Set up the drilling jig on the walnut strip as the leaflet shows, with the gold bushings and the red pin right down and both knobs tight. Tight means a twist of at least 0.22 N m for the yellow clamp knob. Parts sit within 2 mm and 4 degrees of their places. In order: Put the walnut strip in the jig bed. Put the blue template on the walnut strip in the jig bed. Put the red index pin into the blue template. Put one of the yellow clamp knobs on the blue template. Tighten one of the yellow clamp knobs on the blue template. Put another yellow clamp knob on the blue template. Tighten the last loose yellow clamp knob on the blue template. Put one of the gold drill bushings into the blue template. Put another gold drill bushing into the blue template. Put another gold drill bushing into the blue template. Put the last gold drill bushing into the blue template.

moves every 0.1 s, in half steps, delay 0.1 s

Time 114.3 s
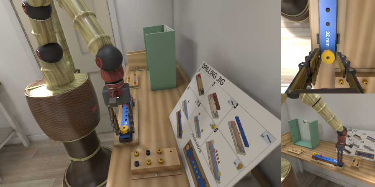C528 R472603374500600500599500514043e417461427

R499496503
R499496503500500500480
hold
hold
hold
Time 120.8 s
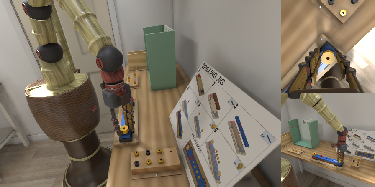C528 R472604374500600500439500421043e417462427

R499496503500386500500
R498496501502386499500
R498496501501386497500
R499496503501386497500
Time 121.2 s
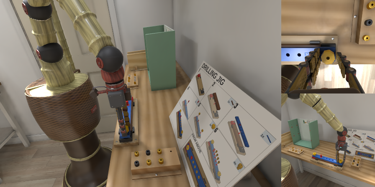C528 R472604374499600500517500402043e417462427

R499496503500386500500
R499496503500386500500
R499496503501386497500
R497498504501390497500
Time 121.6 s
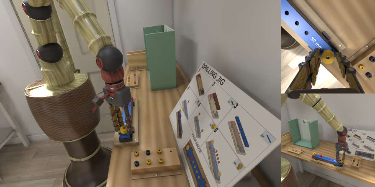C528 R472603374500600500584500446043e417462427

R499496503499404498500
R499496503500422500500
R499496503500454500500
hold
